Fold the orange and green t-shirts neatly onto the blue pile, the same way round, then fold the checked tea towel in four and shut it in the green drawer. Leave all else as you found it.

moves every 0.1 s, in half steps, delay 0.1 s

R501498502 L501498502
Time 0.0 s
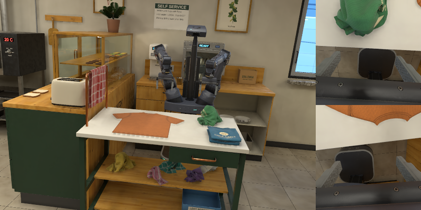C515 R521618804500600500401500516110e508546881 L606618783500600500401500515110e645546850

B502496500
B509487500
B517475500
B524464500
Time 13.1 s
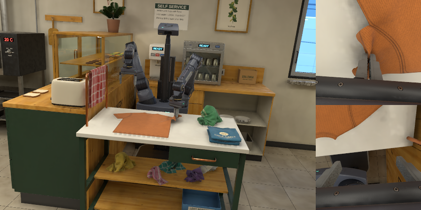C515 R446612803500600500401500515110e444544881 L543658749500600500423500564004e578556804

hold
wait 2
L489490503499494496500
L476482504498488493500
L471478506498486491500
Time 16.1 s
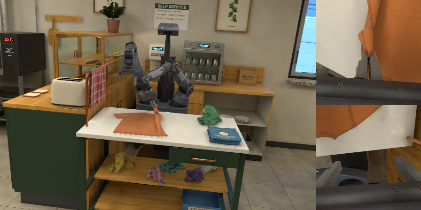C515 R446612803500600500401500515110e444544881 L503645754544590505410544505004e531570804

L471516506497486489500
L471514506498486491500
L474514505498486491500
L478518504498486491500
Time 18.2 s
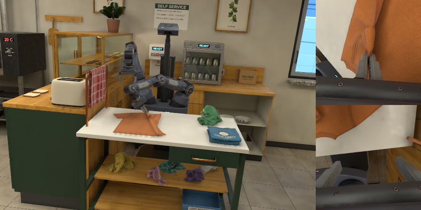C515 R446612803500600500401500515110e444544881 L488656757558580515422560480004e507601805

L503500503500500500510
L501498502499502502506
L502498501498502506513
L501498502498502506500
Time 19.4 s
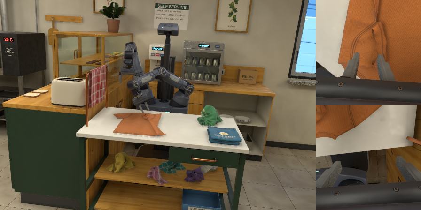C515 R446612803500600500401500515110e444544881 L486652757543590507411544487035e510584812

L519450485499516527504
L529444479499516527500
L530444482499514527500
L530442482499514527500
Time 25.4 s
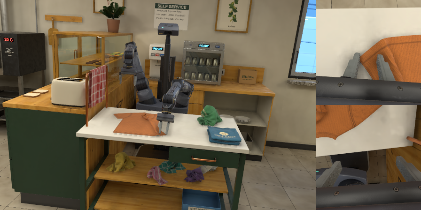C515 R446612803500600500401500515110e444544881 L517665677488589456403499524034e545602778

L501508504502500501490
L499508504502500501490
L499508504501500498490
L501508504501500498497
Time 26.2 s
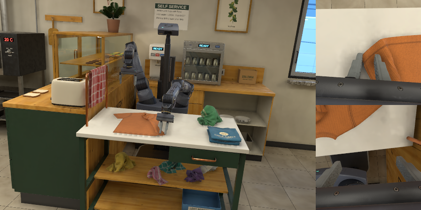C515 R446612803500600500401500515110e444544881 L517665677488589456403499524014e545603777

L499508504500500500495
hold
L501508504502500501497
hold
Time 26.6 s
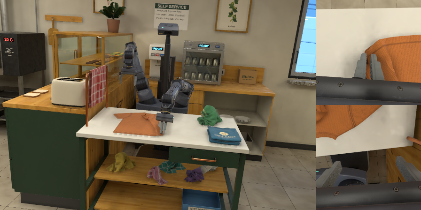C515 R446612803500600500401500515110e444544881 L516665677488589455403500524007e545603778

L501508504
L498508506
hold
hold
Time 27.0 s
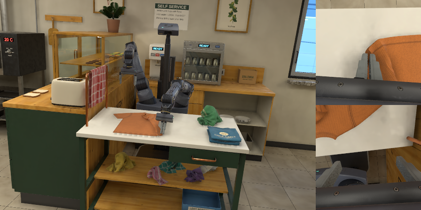C515 R446612803500600500401500515110e444544881 L516665677488589456403499524003e545603778

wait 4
L499506504
L495498503498502499500
L491488504496502501500
L487478502496502501500
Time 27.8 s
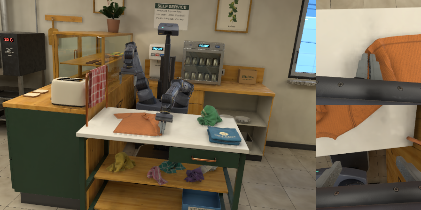C515 R446612803500600500401500515110e444544881 L515665677488588455403500525003e544603778

L485472500496504501500
L485472500495504503500
L487474501493504502500
L484480499493504502500
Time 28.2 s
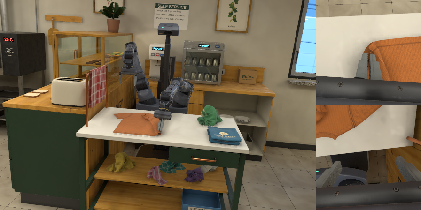C515 R446612803500600500401500515110e444544881 L511660677486587452404499527003e543600779

L480486498495502503500
L478488498495502503500
L478488498493504502500
L478488498493504502500
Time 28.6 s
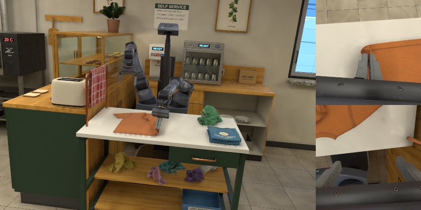C515 R446612803500600500401500515110e444544881 L507657676483584449405499530003e542598780

L478488498493504502500
L478490498493504502500
L480490498493504502500
L478496498493504502500
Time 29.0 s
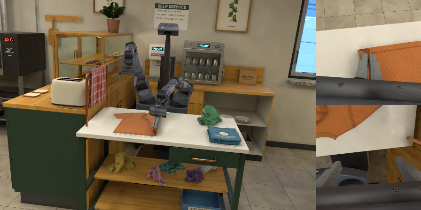C515 R446612803500600500401500515110e444544881 L501655675480581445406499533003e540598781

L475504499495504503500
L473510499493504502500
L473510499493504502500
L475508499493504502500
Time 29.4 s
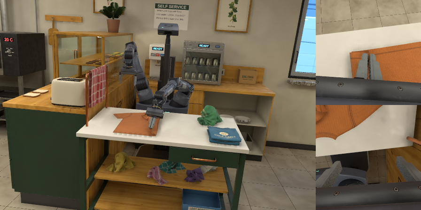C515 R446612803500600500401500515110e444544881 L496656675477578442407499536003e538600781

L476508497493504502500
L478512498
L481516501496502501500
L483516501496502501500
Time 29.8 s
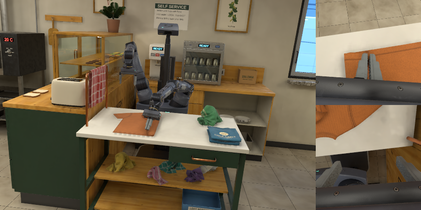C515 R446612803500600500401500515110e444544881 L490659674475576440407500538003e536605781

L485512500496502501500
L494508500
hold
L501498502499500502500
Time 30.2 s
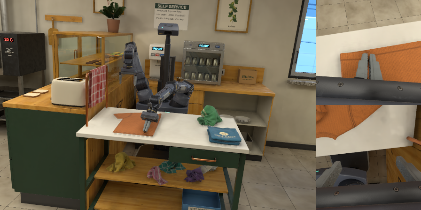C515 R446612803500600500401500515110e444544881 L487661674474574438408500539003e535608781

hold
hold
L501498502500500500505
L499500502500500500509
L499502504
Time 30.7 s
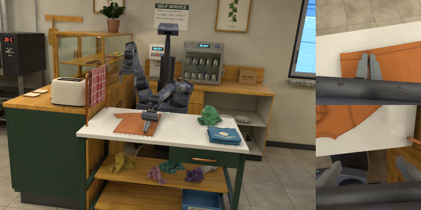C515 R446612803500600500401500515110e444544881 L487661674474574438408500539003e535607781

L501502504500500500516
L501500504
L499502504500500500506
hold
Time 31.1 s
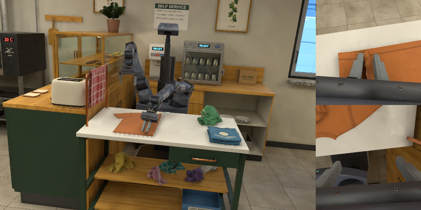C515 R446612803500600500401500515110e444544881 L487662674474574439408500539019e534608781

L499502504
L490500505498502501500
L481500509
L477498508498502501500
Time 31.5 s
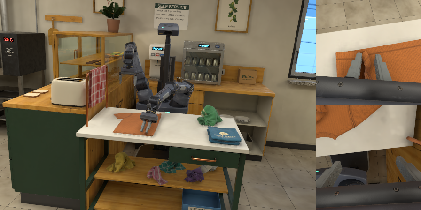C515 R446612803500600500401500515110e444544881 L485663675473574438408500540025e533608782

L475500507498504501500
L476500510498504501500
L478496510
L487476515502500499500
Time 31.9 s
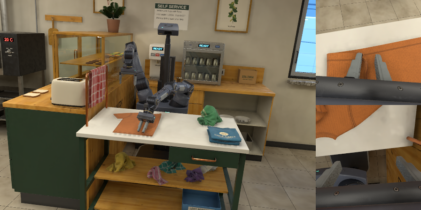C515 R446612803500600500401500515110e444544881 L480663676471573438409500541025e532610782

L500458523509498496500
L507444527512496495500
L510448530512496495500
L522458538512496495500
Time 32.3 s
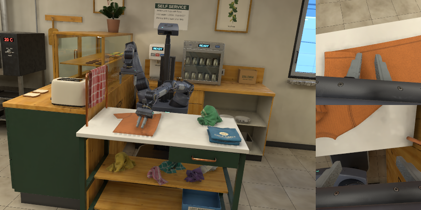C515 R446612803500600500401500515110e444544881 L478656680474577441408500540025e530605784

L536470550514498494500
L545472559516498494500
L550472564516498494500e515416535
L553468567516498494500e514422537
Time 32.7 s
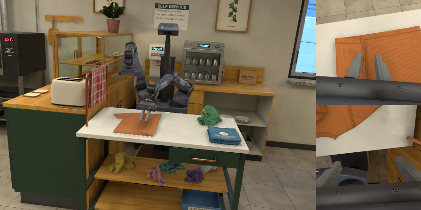C515 R446612803500600500401500515110e444544881 L485648689479583449408500538025e532588789

L557466569519498493500e523430536
L557468569519498493500
L555468568519498493500
L557468569519498493500
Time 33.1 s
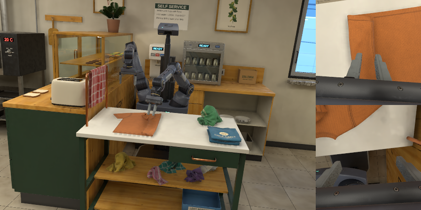C515 R446612803500600500401500515110e444543881 L499641706484591461407499536025e539568800

L555468568519498493500
L555468568519498493500
L557466569519498493500
L557466569519498493500
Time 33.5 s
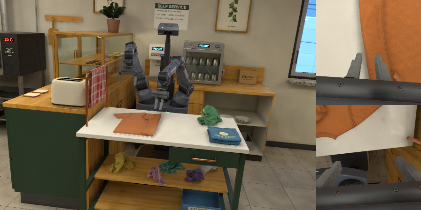C515 R446612803500600500401500515110e444543881 L509635718489595472406499535025e545560806

L555466568519498493500
L555466568519496493500
L558468567519496493500
L547474553516498494500
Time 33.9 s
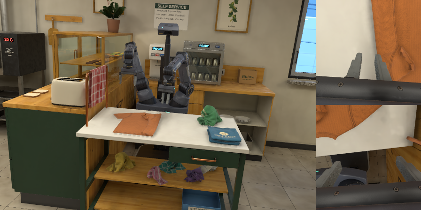C515 R446612803500600500401500515110e444543881 L523627735494599486406499533025e554550815

L523486528
hold
L502500501501500498500
L502498501
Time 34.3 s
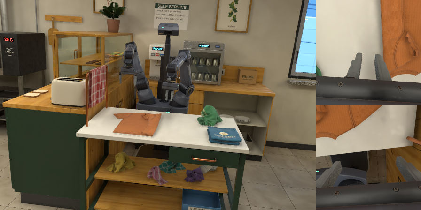C515 R446612803500600500401500515110e444543881 L527625740496600492405499532025e556549817

L493506509500506500503
L479526521498520501500
L468540530495532503505
L463544535494534505500
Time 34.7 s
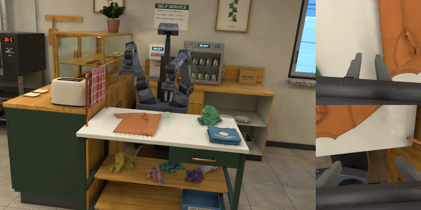C515 R446612803500600500401500515110e444543881 L525627742496600492408499539028e556549817

L463542533496534505500
L463542533496534505500e494500505
L463542533494534505505
L463544535495534503500
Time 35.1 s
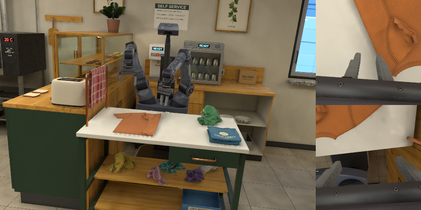C515 R446612803500600500401500515110e444544881 L516638750490599490423498564035e556548819

L465544534495534503500
L463544533496534505500
L463544535496534505505
L465544534496534505500
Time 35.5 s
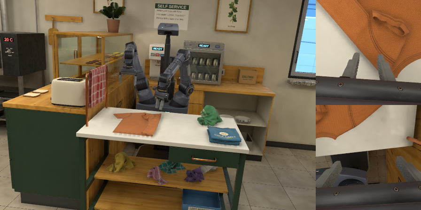C515 R446612803500600500401500515110e444544881 L508648757484598490442499582040e555549817

L469542529497528503500
L480538513498514501500
L486538504
L490538499
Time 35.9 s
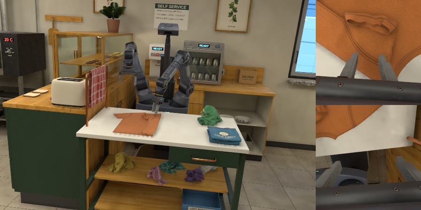C515 R446612803500600500401500515110e444544881 L502657762481598491456500590040e552551815

L486530498
L479514494
L471502492
L469498491
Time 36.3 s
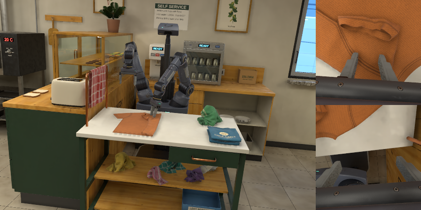C515 R446612803500600500401500515110e444544881 L498663761481598491456500590040e548555811

L472498490
L472498490
L470498489
L469498491
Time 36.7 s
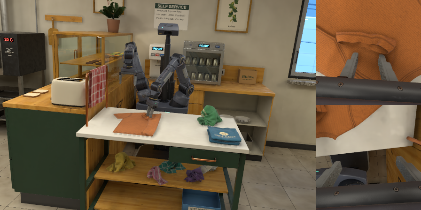C515 R446612803500600500401500515110e444544881 L491663758481598491456500590040e542558810

L469498491
L472500490
L472500490
L471498492
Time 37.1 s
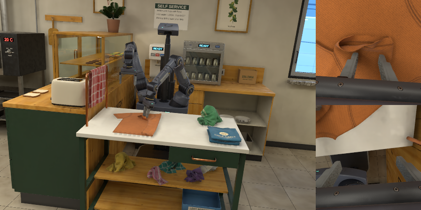C515 R446612803500600500401500515110e444544881 L484663756481598491456500590040e539560808

L471498492
L472498490
L476488491
L486468498
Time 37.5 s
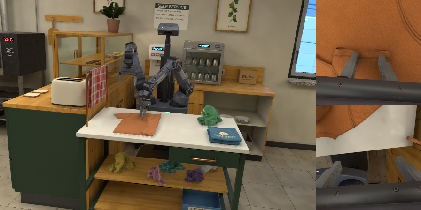C515 R446612803500600500401500515110e444544881 L478663754481598491456500590040e535564807

L493452502
L497448503
L498456501
L500478500
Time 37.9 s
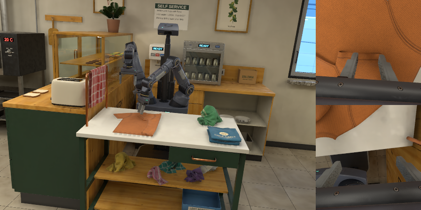C515 R446612803500600500401500515110e444544881 L475655753481598491456500590040e535562809

hold
hold
hold
hold
L531482509502490499500
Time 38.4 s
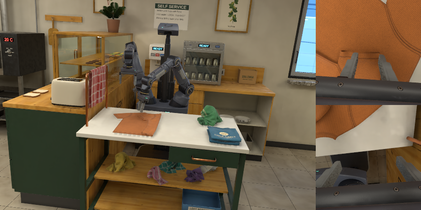C515 R446612803500600500401500515110e444544881 L475652753481598491456500590040e536561810

L562464516506480495500e527466529
L574458519506478495500
L572460519506478493500
L572460517506476493500
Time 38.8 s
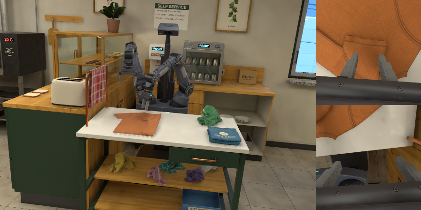C515 R446612803500600500401500515110e444544881 L485646756484598492446498584040e541556814

L572460519506476493500
L570460518506478493500
L570460518506478493500
L572462519506478493500
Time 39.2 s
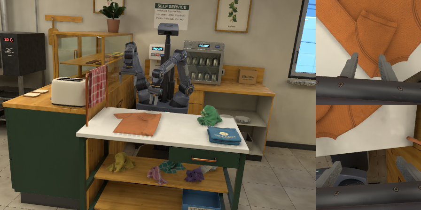C515 R446612803500600500401500515110e444544881 L500637759490599494432498573040e549549821

L570460516506478493500
L570460516506478493500
L572460519506478493500
L572460519506478493500
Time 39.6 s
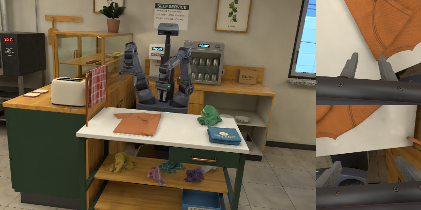C515 R446612803500600500401500515110e444544881 L516629762496600497420498561040e558545826

R501502498500498500487 L572462517504478495500
R495520476500490500500 L569472520503484497500
R487540452500480500474 L567480521502490499500e539490530
R484552441500476500500 L567484521501492498500
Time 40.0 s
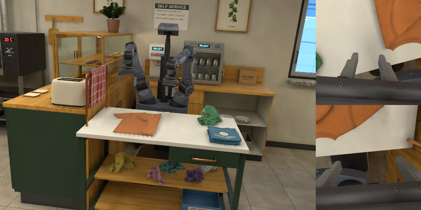C515 R445614801500600500401500512110e444543878 L531621766499600500412499548040e568542832

R484554441499474502472 L569484522500492500500
R484550441498474501500 L571484522500492500500
R482552441498474499487 L572484523501492498500
R482552439498476499500 L570484524501494498500
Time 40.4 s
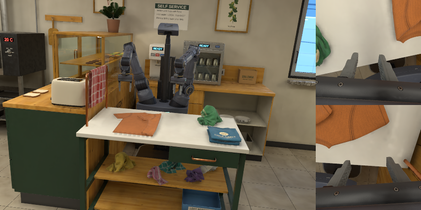C515 R441625788500600501400500493071e442544863 L546618770499600500409499542040e579540839

R484552441498476501487 L567484521500494500500
R484550441499474502500 L569484522500492500500
R484552439500474500487 L571482522500492500500
R484550441498476499500 L568484524501492498500
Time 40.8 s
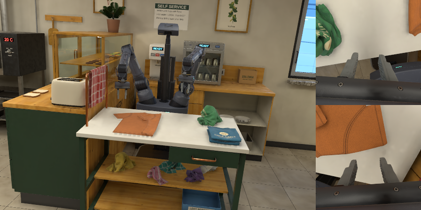C515 R437637775500600501403500474045e439549847 L561615774499600500407499537040e591541846

R484546447498478501500 L562486522501492498500
R489530468499486502500 L539490515
L513496506
R500498500498500499500
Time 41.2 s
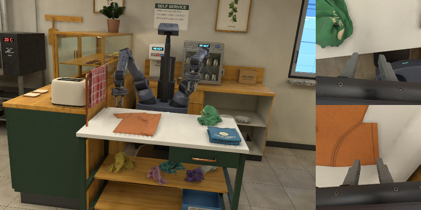C515 R434647764500600501409500460032e437555835 L574612778500600500405500532040e601544851

hold
R499502502
R501518498
R501534496500500500503
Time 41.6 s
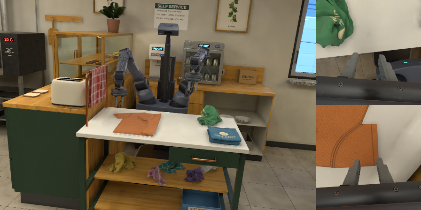C515 R434647763500600500409500460032e437555835 L574612778500600500405500532040e601544851

R502544494
R500544494500500500504
R500544494
R502542494
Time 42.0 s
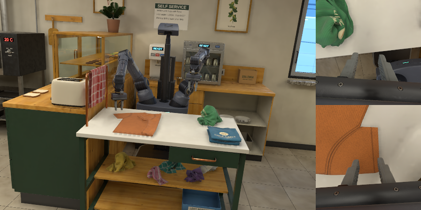C515 R434656762500600500409500459036e436558830 L574612778500600500405500532040e601544851

R501532498
R500520500
R499512502
R501514502
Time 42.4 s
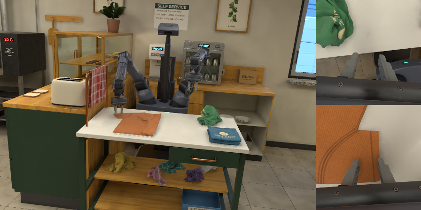C515 R434663761500600500409500459036e435561826 L574612778500600500405500532040e601544851

R502514501
R500514500
hold
R499502502500500500495
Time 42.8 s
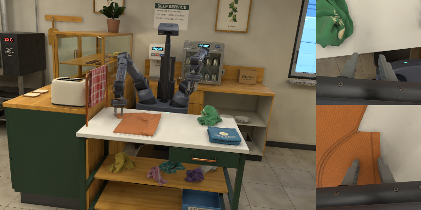C515 R434666761500600500409500459036e435562825 L574612778500600500405500532040e601544851

R501502502
R503502503500500500490
hold
R503502505500500500497
